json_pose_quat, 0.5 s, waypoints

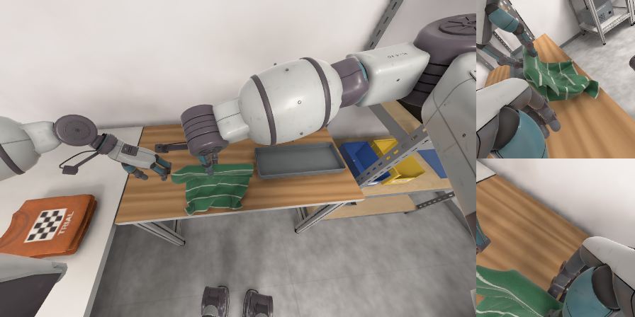R 477 142 948, -18 -4 -98, 96 21 -19, 16, tips 21 37 154, 30 73 155, 6 73 155. L 443 356 889, 0 0 -100, -20 98 0, 49, tips 21 -23 153, 30 -92 155, 6 -92 155. Camera 187 9 1432, 57 7 -82, 13 -99 0
{"right": {"position": [0.477, 0.142, 0.948], "rotation": [0.060, -0.625, -0.775, 0.072], "gripper": 0.016, "thumb": [0.021, 0.037, 0.154], "index": [0.030, 0.073, 0.155], "middle": [0.006, 0.073, 0.155]}, "left": {"position": [0.443, 0.356, 0.889], "rotation": [0.001, -0.101, 0.995, -0.001], "gripper": 0.049, "thumb": [0.021, -0.023, 0.153], "index": [0.030, -0.092, 0.155], "middle": [0.006, -0.092, 0.155]}}

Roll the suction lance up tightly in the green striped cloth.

{"right": {"position": [0.558, 0.159, 0.869], "rotation": [0.029, -0.626, -0.778, 0.030], "gripper": 0.001, "thumb": [0.024, 0.067, 0.145], "index": [0.029, 0.056, 0.149], "middle": [0.007, 0.063, 0.151]}, "left": {"index": [0.030, -0.093, 0.155]}}
